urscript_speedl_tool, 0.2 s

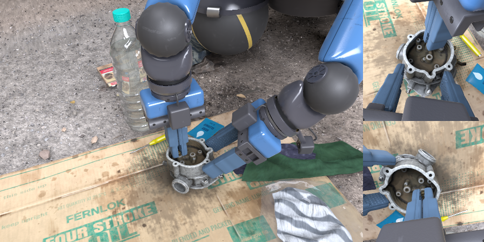R -44 425 466, -1 100 0, -95 -1 -31, 5. L 20 435 447, -76 64 11, 14 0 99, 56. Camera 491, -5 62 79, 100 9 0

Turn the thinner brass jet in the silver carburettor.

speedl(in_tool([-0.004, 0.003, 0.000, 0.00, 0.00, 0.00]), a=5) # right
rq_move(254) # right
speedl(in_tool([0.003, 0.000, -0.003, 0.01, 0.02, 0.01]), a=5) # left
rq_move(211) # left
